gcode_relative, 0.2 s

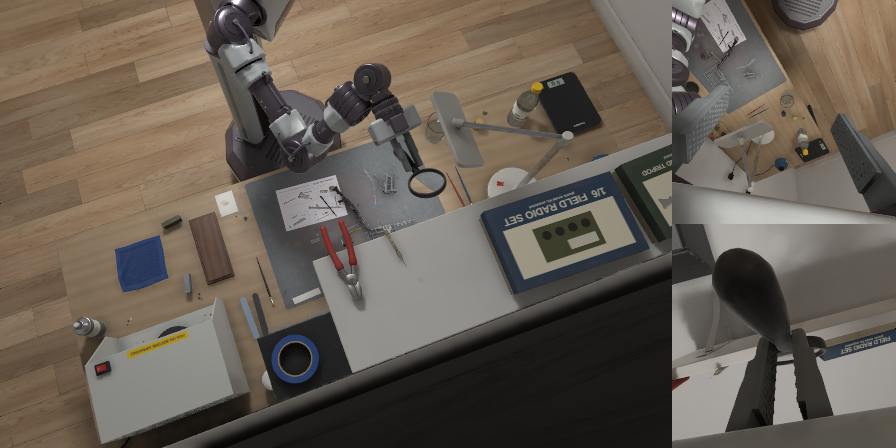R 652 -379 1289, 75 -57 -34, 61 79 2, 17. L 371 -74 1496, 0 0 -100, 0 100 0, 104. Camera 683 -873 2376, -12 26 -96, 91 42 0

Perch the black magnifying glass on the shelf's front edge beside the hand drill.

T1 G91 G1 X7.5 Y-26.6 Z39.4 A0.7 B1.9 C-0.3 S0.3
